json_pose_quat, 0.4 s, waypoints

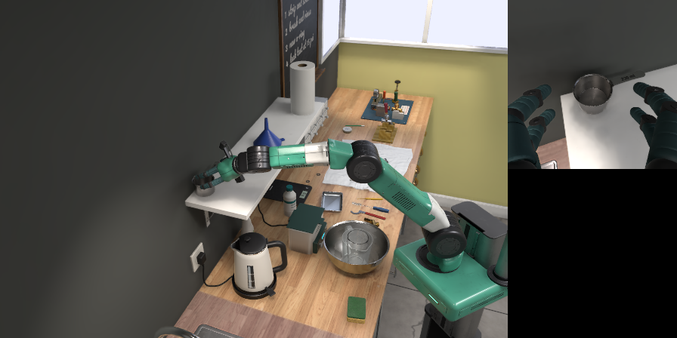R 660 -460 540, 37 -76 -53, -90 -43 0, 104, tips 18 -60 147, 18 60 147, -18 60 146, -18 -60 147. Camera 997 781 1390, -30 -78 -55, -91 40 -6
{"arm": {"position": [0.660, -0.460, 0.540], "rotation": [0.256, 0.741, -0.466, 0.410], "gripper": 0.104, "thumb": [0.018, -0.060, 0.147], "index": [0.018, 0.060, 0.147], "middle": [-0.018, 0.060, 0.146], "ring": [-0.018, -0.060, 0.147]}}

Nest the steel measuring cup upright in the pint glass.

{"arm": {"position": [0.676, -0.493, 0.518], "rotation": [0.259, 0.739, -0.465, 0.413], "gripper": 0.093, "thumb": [0.018, -0.056, 0.147], "index": [0.018, 0.054, 0.147], "middle": [-0.018, 0.054, 0.146], "ring": [-0.018, -0.054, 0.147]}}
